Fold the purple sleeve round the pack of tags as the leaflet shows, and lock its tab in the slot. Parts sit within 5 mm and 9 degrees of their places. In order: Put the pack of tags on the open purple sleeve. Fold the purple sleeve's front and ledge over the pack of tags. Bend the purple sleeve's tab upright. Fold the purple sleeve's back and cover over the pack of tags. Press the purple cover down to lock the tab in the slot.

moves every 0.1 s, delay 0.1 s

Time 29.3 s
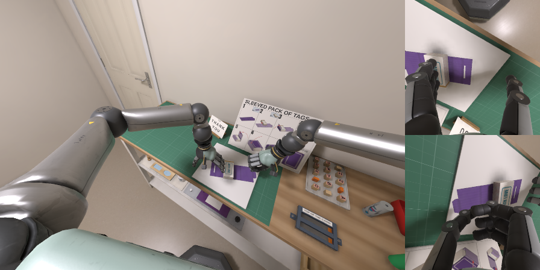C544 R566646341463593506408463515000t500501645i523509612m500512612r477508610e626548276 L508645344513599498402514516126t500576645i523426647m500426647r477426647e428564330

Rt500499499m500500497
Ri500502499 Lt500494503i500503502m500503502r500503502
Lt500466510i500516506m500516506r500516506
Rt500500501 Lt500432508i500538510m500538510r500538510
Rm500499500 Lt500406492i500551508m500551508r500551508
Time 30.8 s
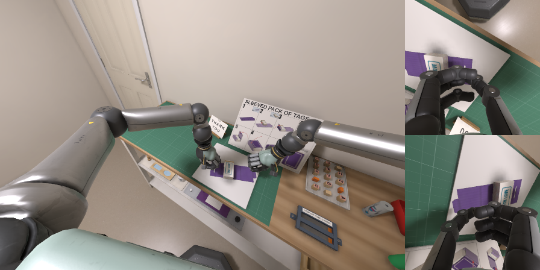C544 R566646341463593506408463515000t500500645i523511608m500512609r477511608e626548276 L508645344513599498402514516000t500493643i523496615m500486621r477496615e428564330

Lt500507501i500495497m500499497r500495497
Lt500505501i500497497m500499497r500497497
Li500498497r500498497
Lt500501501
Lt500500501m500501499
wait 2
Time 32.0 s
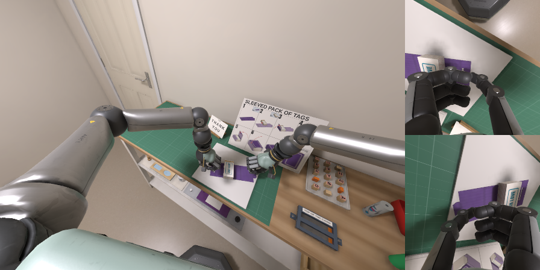C544 R565653341463593506408463515000t500500645i523511608m500512609r477511608e626551277 L508650344513599498402513516000t500500645i523489608m500488609r477489608e429563331

R499514498 L499519499e503502500
R499509499 L499514499
R499507499 L499511498
R499503499 L499508499
R499502499 L499506499
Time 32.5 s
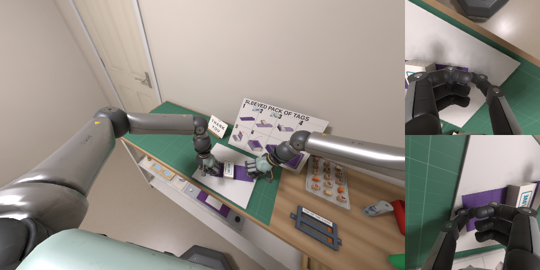C544 R565659341463593506408463515000t500501644i523511608m500512609r477511608e624555279 L508659344513599497402513517000t500500645i523489608m500488609r477489608e430564331

hold
Rt500498501 L500503500
Rt500497501
Lt500502501
Rt500496502
hold
Rt500495503 Lt500503502
L503500499
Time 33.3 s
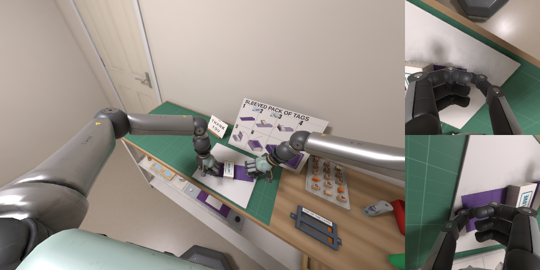C544 R565659341463593506408463514000t500502644i523511608m500512609r477511608e624555279 L507660345513599498402514517000t500499644i523489608m500488609r477489608e430565331

R501501499 L505499499
Rt500495503 L506499498t500503502
L505499498
R500501498500500500500t500494503 L504497498t500501501
Rt500493503 L502496499
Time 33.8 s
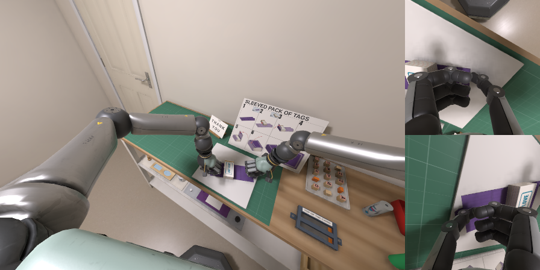C544 R565659341463593506408463514000t500502644i523511608m500512609r477511608e624555279 L509659344513599498402513517000t500502646i523489608m500488609r477489608e432565331

L498497500t500499499
L494500500t500498499
Rt500492504 L495502499
L499503499
L502502499
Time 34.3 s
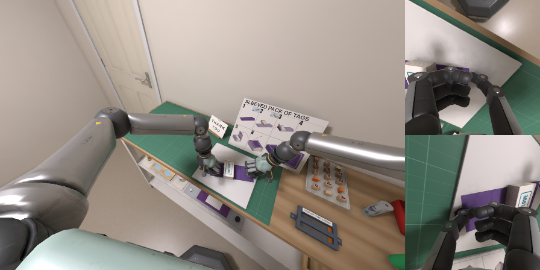C544 R565659341463593506408462514000t500501644i523511608m500512609r477511608e625555279 L508659344513599498402514517000t500501646i523489608m500488609r477489608e431565331

Rt500492504 L504500499
L504500499
L503498498
L501497498
L500496499
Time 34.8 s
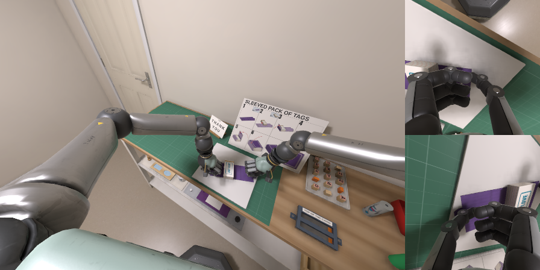C544 R565659341463593506408462514000t500501645i523511608m500512609r477511608e625555279 L510659344513599498402514517000t500501645i523489608m500488609r477489608e432565331

Rt500492504 L500496500
hold
Rt500491504
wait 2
L499499499
L499498499
L495498500
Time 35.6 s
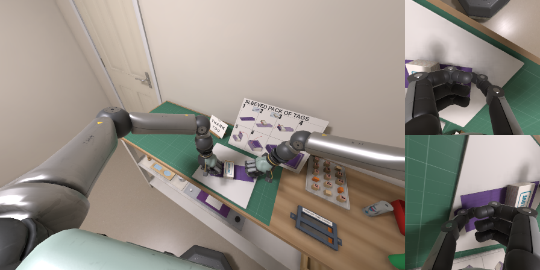C544 R565659341463593506408462514000t500501645i523511608m500512609r477511608e625555279 L510658344513599498402514517000t500501645i523489608m500488609r477489608e432564331

L492500501
L494504500
L498506499
Rt500491504 L502504499
L504501499
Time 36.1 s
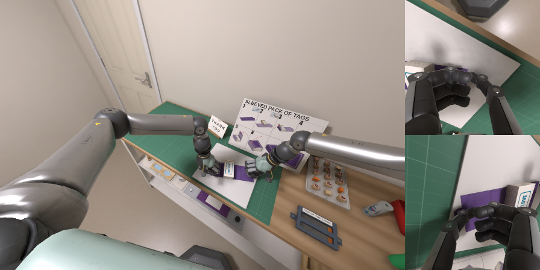C544 R565659341463593506408462514000t500500645i523511608m500512609r477511608e625555279 L508659344513599498402514517000t500500645i523489608m500488609r477489608e430565331

Rt500491504 L505500499
L505499499
L504497498
Rt500490504 L501495499
L497496500
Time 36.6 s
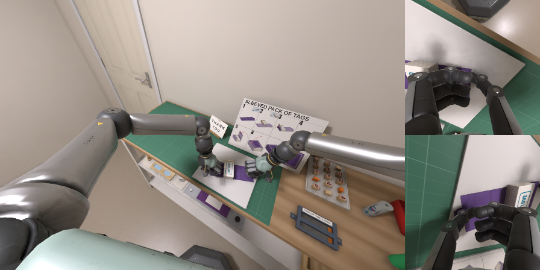C544 R565659341463593506408462514000t500500645i523511608m500512609r477511608e625555279 L510659344513599498402514517000t500500645i523489608m500488609r477489608e432565331

L494500500
L496503500
L499504499
R502503498 L503502499
Rt500491503 L504500499
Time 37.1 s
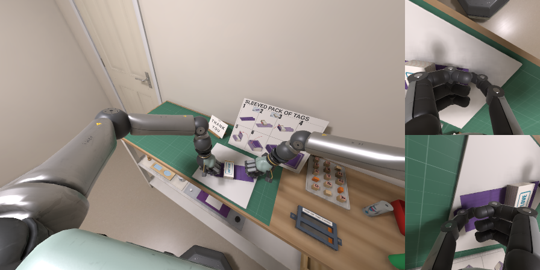C544 R565659341463593506408462514000t500500645i523511608m500512609r477511608e625555279 L509659344513599498402514517000t500500645i523489608m500488609r477489608e431565331

L504499498
L503498498
L501496499
L500495500
Rt500490505
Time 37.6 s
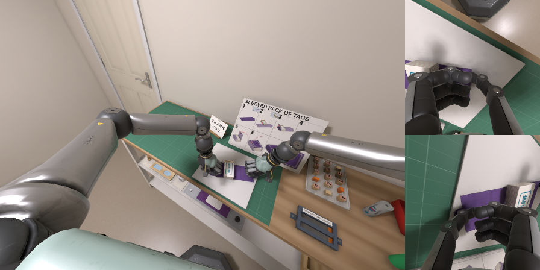C544 R565659341463593506409462514000t500500644i523511608m500512609r477511608e625555279 L510658344513599498402514517000t500500645i523489608m500488609r477489608e432565331

L500499499
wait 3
L500498499
L499498499
L495498500
L492500501
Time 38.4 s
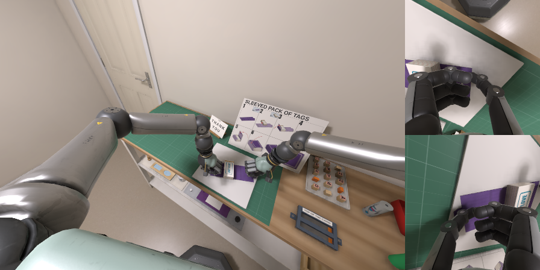C544 R565659341463593506409462514000t500500645i523511608m500512609r477511608e625555279 L510658344513599498402514517000t500500645i523489608m500488609r477489608e432565331

L494503501
L498506500
L502505499
L505501498
Rt500491505 L505500498
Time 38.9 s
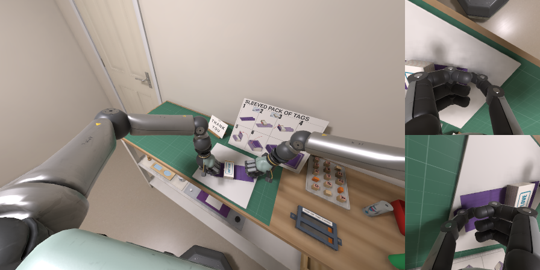C544 R565659341463593506408462514000t500500645i523511608m500512609r477511608e625555279 L508659344513599498402514517000t500500645i523489608m500488609r477489608e431566331

L505499498
L504497499
L501495499e501494501
L497496500
L494500500
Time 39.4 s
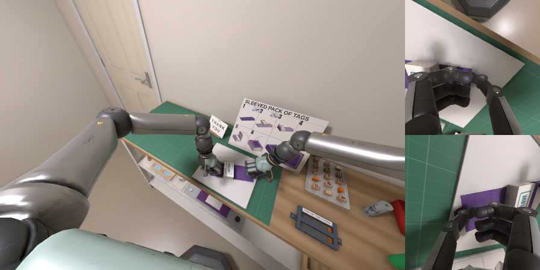C544 R565659341463593506409462514000t500501645i523511608m500512609r477511608e625555279 L510658344513599498402514517000t500500645i523489608m500488609r477489608e432565331

L496503500
Rt500489504 L499504500
L502503499
L504500498
L504499498
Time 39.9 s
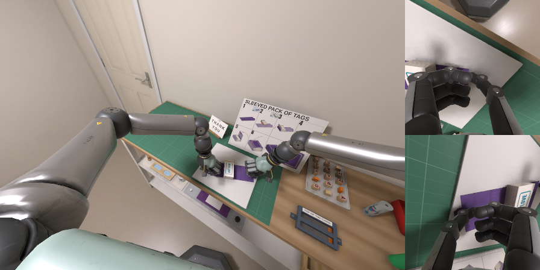C544 R565659341463593506409462514000t500500645i523511608m500512609r477511608e625555279 L509659344513599498402514517000t500500645i523489608m500488609r477489608e431565331

L503498499
L501496499
L500495499
hold
hold
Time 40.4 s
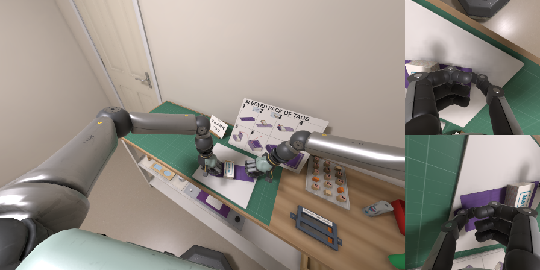C544 R565659341463593506409462514000t500500645i523511608m500512609r477511608e625555279 L510658344513599498402514517000t500500645i523489608m500488609r477489608e432564331

hold
L500499500
L499498500
L495498500
L492500500
L494504500
L499506500
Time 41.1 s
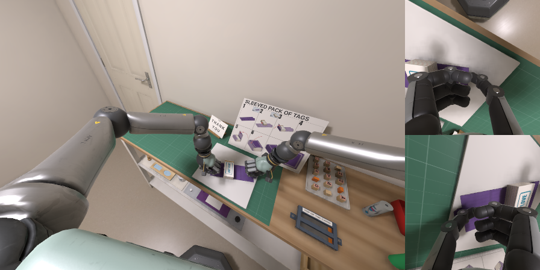C544 R565659341463593506409462514000t500500645i523511608m500512609r477511608e625555279 L508658344513599498402514517000t500500645i523489608m500488609r477489608e430564331

Rt500490504 L502504499
L504501499
L505500498
L505499498
L503497499
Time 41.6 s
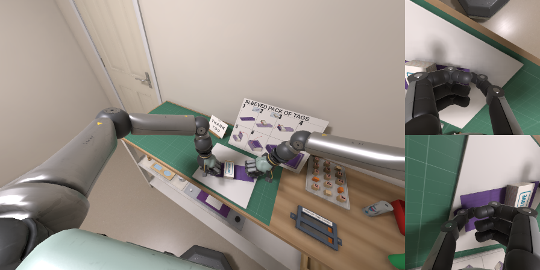C544 R565659341463593506408462514000t500500645i523511608m500512609r477511608e625555279 L509659344513599498402514517000t500500645i523489608m500488609r477489608e432565331

L501495499
L497496500
L494500500
L496503500
L500504499
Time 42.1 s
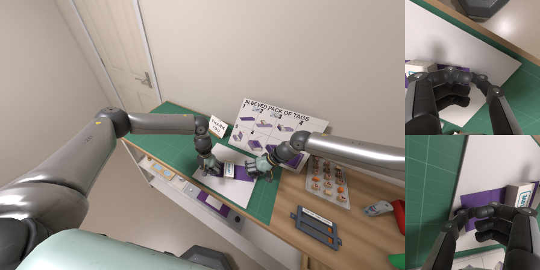C544 R565659341463593506409462514000t500500645i523511608m500512609r477511608e625555279 L508659344513599498402514517000t500500645i523489608m500488609r477489608e431565331

Rt500490504 L503502499
L504500499
L504499499
L502498499
L501496499
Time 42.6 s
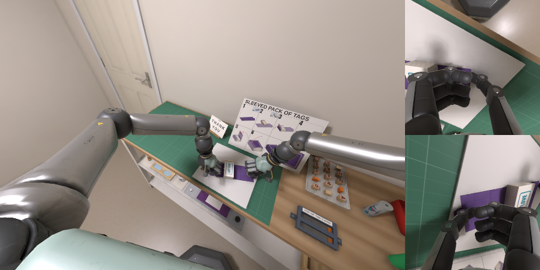C544 R565659341463593506409462514000t500500645i523511608m500512609r477511608e625555279 L510659344513599498402514517000t500500645i523489608m500488609r477489608e432565331

L500495499
hold
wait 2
L500498499
L499498499
L495499500
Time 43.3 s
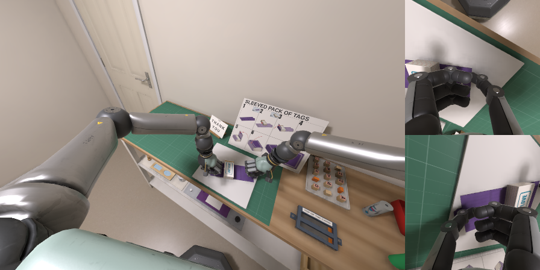C544 R565659341463593506409462514000t500500645i523511608m500512609r477511608e625555279 L510658344513599498402514517000t500500645i523489608m500488609r477489608e432565331

L492500501
Rt500490504 L494503501
L499506500
L502505499
L504501498
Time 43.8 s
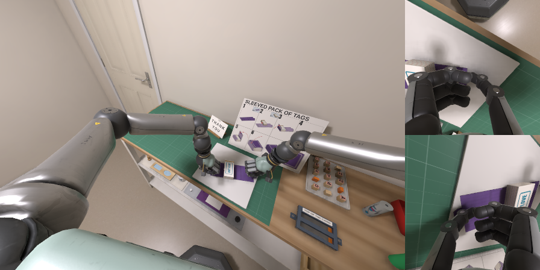C544 R565659341463593506408462514000t500500645i523511608m500512609r477511608e625555279 L508659344513599498402514517000t500500645i523489608m500488609r477489608e430565331

L505500498
L505499498
L504496499
Rt500491504 L501494499
L497497500
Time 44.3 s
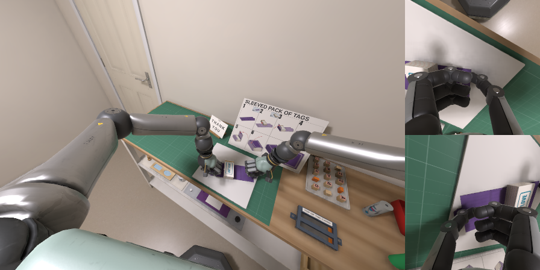C544 R565659341463593506409462514000t500500645i523511608m500512609r477511608e625555279 L510659344513599498402514517000t500500645i523489608m500488609r477489608e432565331

L494501500
L496503500
L499503500
L502502499
L504500498
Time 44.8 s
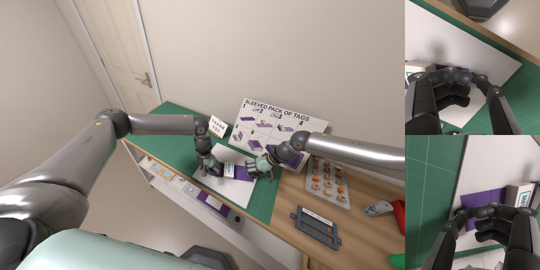C544 R565659341463593506408462514000t500500645i523511608m500512609r477511608e625555279 L509659344513599498402514517000t500500645i523489608m500488609r477489608e431565331

L504499498
L503498499
L501496499
L500495499
Rt500492504
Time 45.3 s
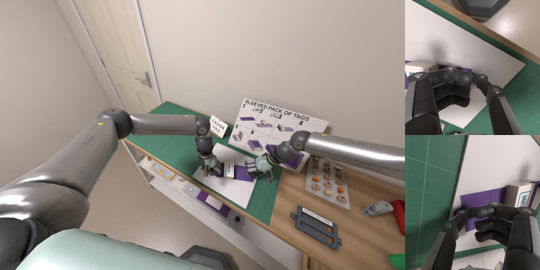C544 R565659341463593506409462514000t500500645i523511608m500512609r477511608e625555279 L510659344513599498402514517000t500500645i523489608m500488609r477489608e432565331

hold
hold
L500498500
L499498500
L495499500
L492500500
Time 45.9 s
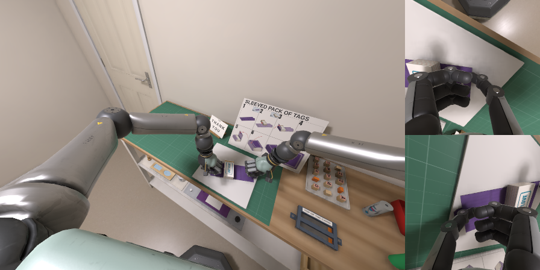C544 R565659341463593506408462514000t500500645i523511608m500512609r477511608e625555279 L510658344513599498402514517000t500500645i523489608m500488609r477489608e432565331

L494503500
L498506500e501500500
L502504499
L504501499
L504500498
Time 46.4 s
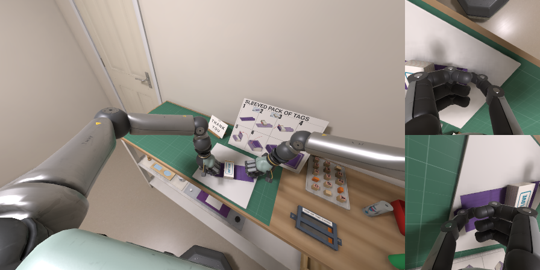C544 R565659341463593506408462514000t500500645i523511608m500512609r477511608e625555279 L508659344513599498402514517000t500500645i523489608m500488609r477489608e431565331

L504499498
L503497499
L501494499
L497496500
L494501500
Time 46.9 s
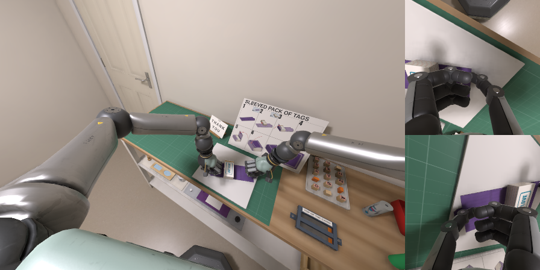C544 R565659341463593506408462514000t500500645i523511608m500512609r477511608e625555279 L510658344513599498402514517000t500500645i523489608m500488609r477489608e432564331

L496504500
Rt500491504 L500504500
L503502499
L504500498
L504499498
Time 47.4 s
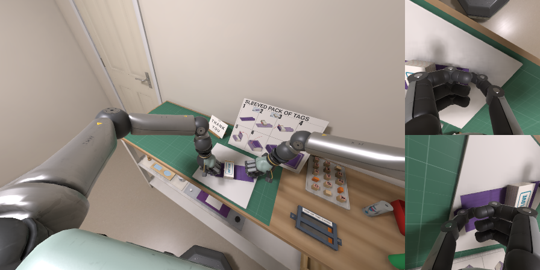C544 R565659341463593506408462514000t500500645i523511608m500512609r477511608e625555279 L509659344513599498402514517000t500500645i523489608m500488609r477489608e431565331

L502498499
L501496499
L500495499
hold
Lt500499499
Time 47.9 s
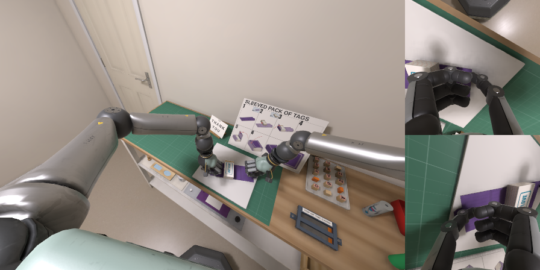C544 R565659341463593506408462514000t500500645i523511608m500512609r477511608e625555279 L510658344513599498402514517000t500501645i523489608m500488609r477489608e432565331

hold
hold
L501499499
hold
L501499499
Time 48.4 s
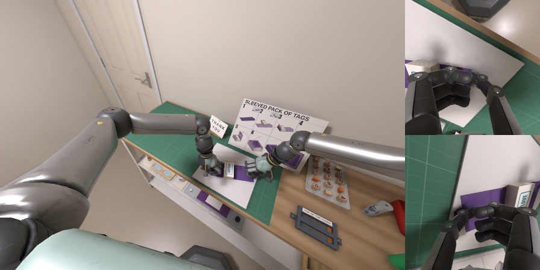C544 R565659341463593506408462514000t500500645i523511608m500512609r477511608e625555279 L510658344513599498402514517000t500500645i523489608m500488609r477489608e432565331

hold
Lt500498499
hold
hold
hold
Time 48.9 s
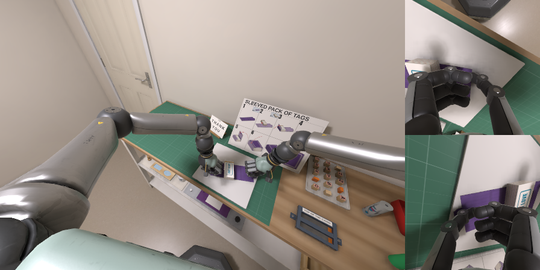C544 R565659341463593506408462514000t500500645i523511608m500512609r477511608e625555279 L510658344513599498402514517000t500501645i523489608m500488609r477489608e433565331

Lt500497499
hold
hold
hold
Lt500497499
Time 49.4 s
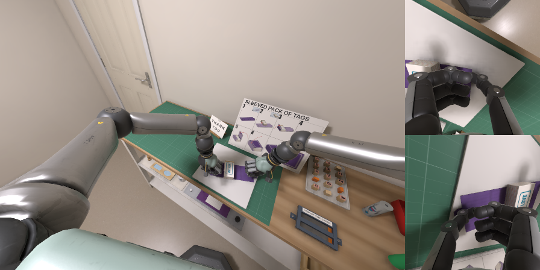C544 R565659341463593506408462514000t500500645i523511608m500512609r477511608e625555279 L510658344513599498402514517000t500501645i523489608m500488609r477489608e433565331

hold
hold
hold
L498500500
L496502500t500497498
L497503500
